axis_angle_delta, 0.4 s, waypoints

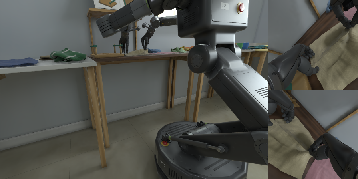R 603 44 834, 0 1 -100, 98 21 0, 0, tips 14 39 124, 23 43 123, 6 50 125, -10 43 56, -22 42 51. L 606 221 811, 0 0 -100, -98 20 0, 46, tips 15 -16 124, 21 -77 125, 4 -77 125, -12 -78 122, -27 -80 109. Base. Camera -452 625 848, 87 -38 -32, -41 -91 -3

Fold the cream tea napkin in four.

right position: 0.0 0.0 0.0; thumb: 0.3 2.2 -0.9; index: -0.3 -0.6 -0.3; middle: 0.0 -1.1 -0.6; ring: 0.0 0.0 0.0; little: 0.0 0.0 0.0
left position: 0.0 0.0 -0.4; gripper: 4.6; thumb: 0.0 0.0 0.0; index: 0.0 0.0 0.0; middle: 0.0 0.0 0.0; ring: 0.0 0.0 0.0; little: 0.0 0.0 0.0
base: 0.0 0.0 0.0
